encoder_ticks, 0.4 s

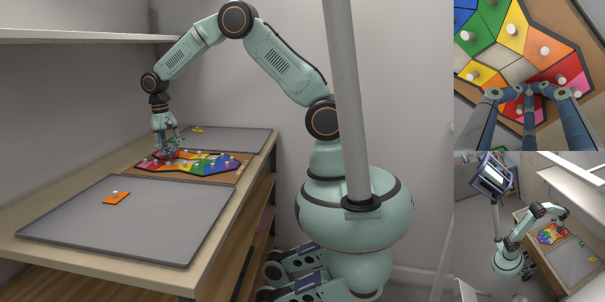R joints 3 27 89 1 59 -17, 497 -21 47, -10 1 -99, 97 23 -10, 8, tips 0 -11 146, 10 5 146, -11 6 146. Torso joints 154. Base. Camera -13 917 404, 28 -90 -33, -96 -28 -4
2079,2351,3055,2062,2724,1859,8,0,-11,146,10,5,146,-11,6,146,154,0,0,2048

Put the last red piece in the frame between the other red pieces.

2077,2361,3045,2061,2721,1861,0,0,4,137,-7,-5,134,8,-4,133,154,0,0,2048
